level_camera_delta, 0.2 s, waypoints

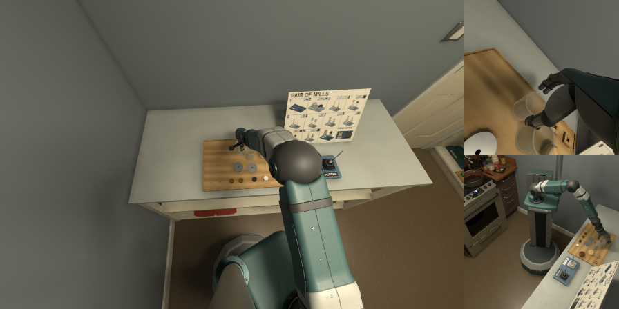R 44 792 492, 0 100 0, -19 0 98, 66, tips 15 6 124, 24 88 125, 6 88 125. Base. Head 62 62. Camera 885, 0 88 47, 100 0 0

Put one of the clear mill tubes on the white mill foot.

R500512500500500500501t500500500i500499500m500500500 B500500500
